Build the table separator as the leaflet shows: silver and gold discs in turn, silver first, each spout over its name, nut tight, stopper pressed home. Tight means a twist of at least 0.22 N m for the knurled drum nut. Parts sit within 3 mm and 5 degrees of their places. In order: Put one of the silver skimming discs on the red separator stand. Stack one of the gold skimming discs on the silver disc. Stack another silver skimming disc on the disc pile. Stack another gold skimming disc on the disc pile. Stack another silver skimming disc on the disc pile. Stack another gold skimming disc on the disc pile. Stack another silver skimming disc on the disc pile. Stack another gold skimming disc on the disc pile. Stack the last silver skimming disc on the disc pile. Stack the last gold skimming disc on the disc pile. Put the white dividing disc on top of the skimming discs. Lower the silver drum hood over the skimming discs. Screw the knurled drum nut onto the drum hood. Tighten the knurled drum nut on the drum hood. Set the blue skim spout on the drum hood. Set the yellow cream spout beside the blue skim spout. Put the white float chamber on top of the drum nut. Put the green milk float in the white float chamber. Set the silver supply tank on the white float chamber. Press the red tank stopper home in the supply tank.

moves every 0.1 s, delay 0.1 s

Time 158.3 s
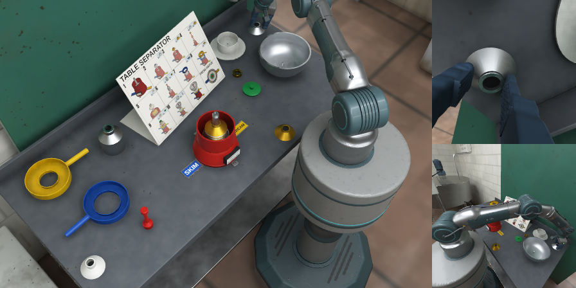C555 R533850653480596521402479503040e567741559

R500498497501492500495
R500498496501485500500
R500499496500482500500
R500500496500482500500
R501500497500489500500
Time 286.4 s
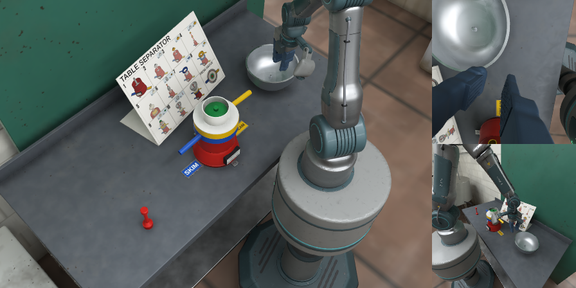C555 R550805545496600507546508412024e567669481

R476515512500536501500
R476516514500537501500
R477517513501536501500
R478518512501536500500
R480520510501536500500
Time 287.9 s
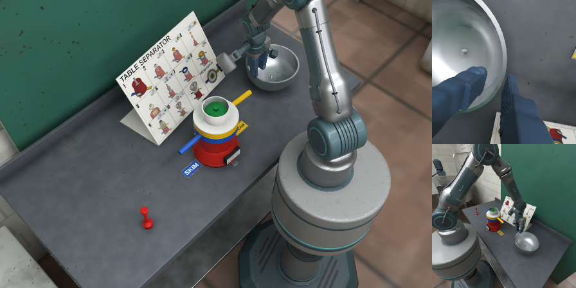C555 R529826559507600507431510429024e548685503

R500521500501501501500
R502520502
R504517502
R504513502
R502509501
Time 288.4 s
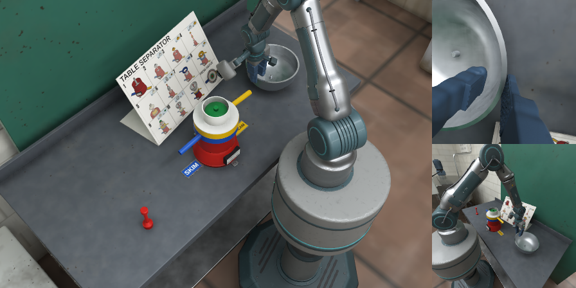C555 R530836559506600507430510429024e546691509

R501506500
R501503499
hold
hold
R500498499500500500476
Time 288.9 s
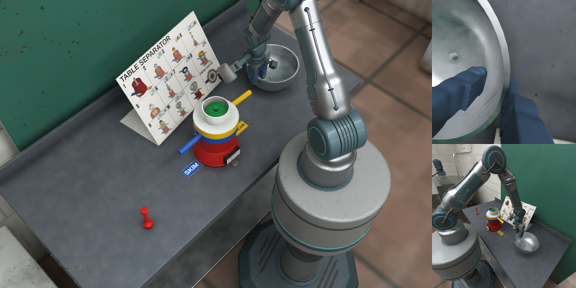C555 R530840560506600507430510429024e545693511

hold
hold
hold
hold
R500499499500499500500
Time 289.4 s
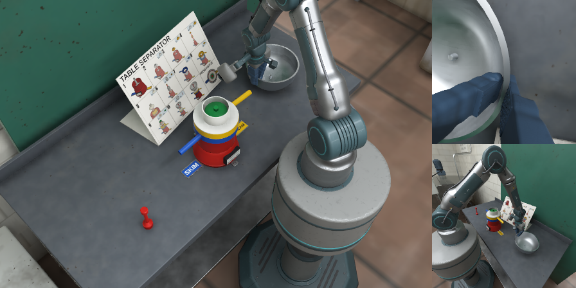C555 R530840560507600507430510430004e545693511

hold
hold
R500488497
R498475495
R493462486
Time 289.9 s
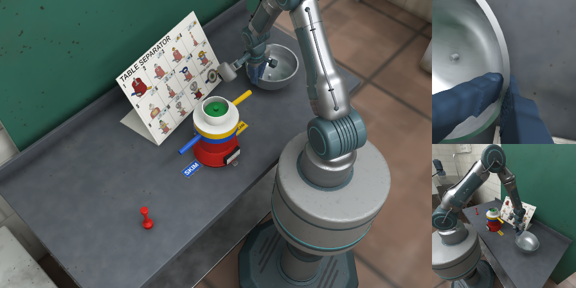C555 R530837560506600507430509429004e545692510

R486456476
R482454470
R481454469
R481455469
R480456468499500500500
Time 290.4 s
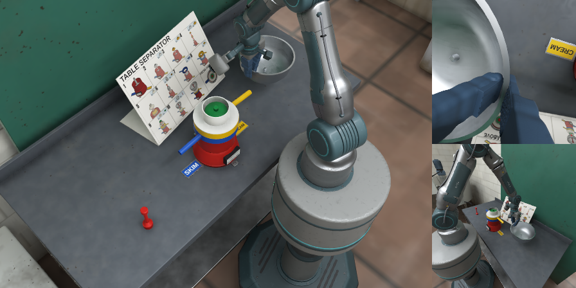C555 R522814547506600507430510429004e548678492

R479457467
R479458466
R478459464
R477461463
R476463462
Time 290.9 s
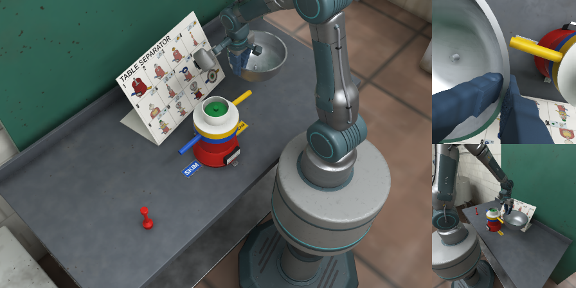C555 R510793529506600507430509429004e553668471

R475465461
R474469459
R473473457
R471480455
R470486454499499500500
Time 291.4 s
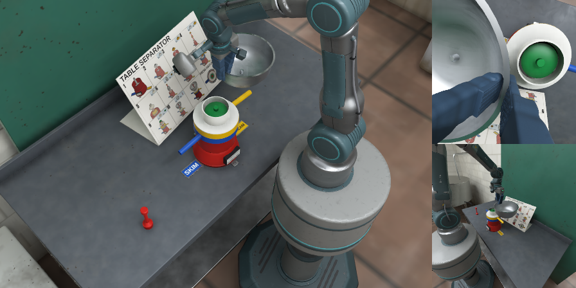C555 R496777508506600507430509429004e558664457

R469491453
R469493452
R469495452
R472498455
R481508469
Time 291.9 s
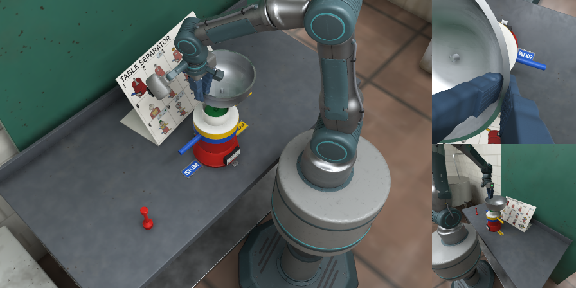C555 R480773483506600506430509429004e555664451

R490517484
R497514495
hold
hold
hold
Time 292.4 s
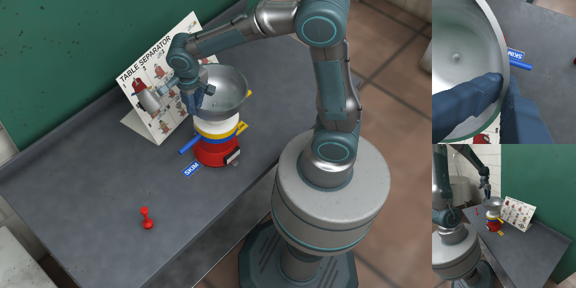C555 R475778477506600506431508429004e550665451

hold
R501499500501500499500
R502499500502500499500
R503501500504500498500
R503503501504500497500
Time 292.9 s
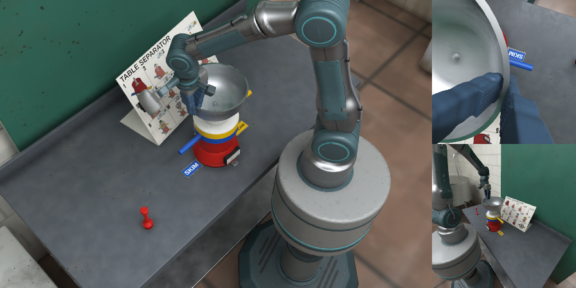C555 R475779477507600507431510429004e549665451

R503505500503500498500
R502505500
R502505499
R501503500
R501501500
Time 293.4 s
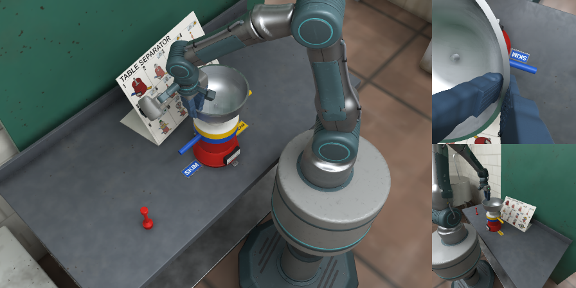C555 R476782477508599510431513429004e547666450

R501500500500500500510
R501500500500500500506
hold
hold
hold
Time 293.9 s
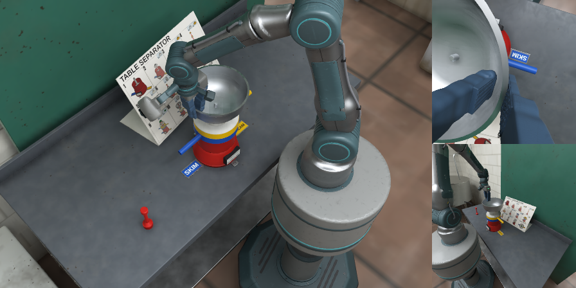C555 R476783477509599510431514429012e547666451

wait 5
R502499501
hold
hold
hold
R500487498
R498474495500500500528
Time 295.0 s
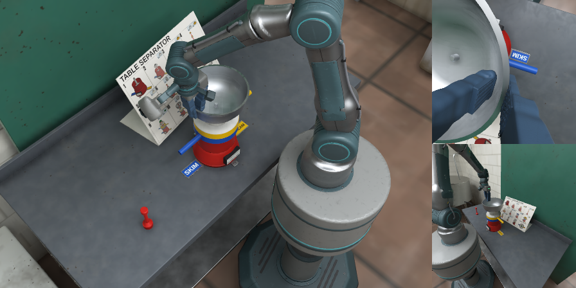C555 R476783477509599510431514429012e547666451

R494463490
R490463485
R482482474499500501500
R476506463497500502500
R473521458497500502500
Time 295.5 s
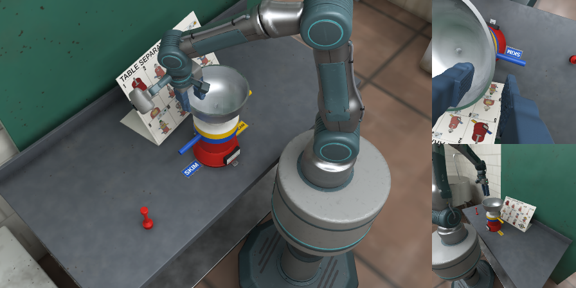C555 R471768470508599510431513429040e550665448

R474526460497500503500
R476530462497500503500
R478533464497500502500
R478536465497500502500
R479537466
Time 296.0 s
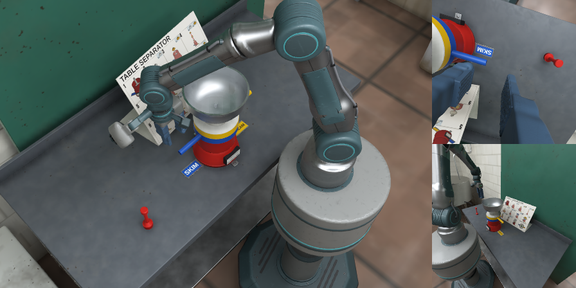C555 R457783449505600506430508429040e535670444

R480537467498500502500
R480538468498500503500
R480539469498500503500
R480539469498500502500
R480539469498500502500
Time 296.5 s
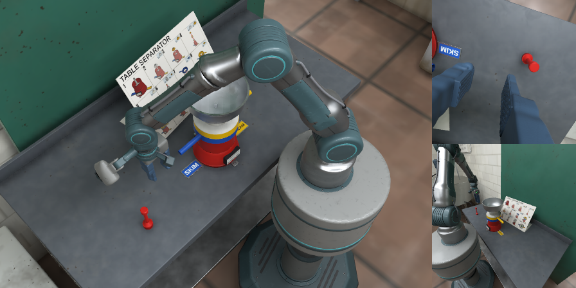C555 R445803432502600503430504429040e518680437

R481537471498500502500
R486531476498500502500
R490523483
R495512491
R499503497499500501500
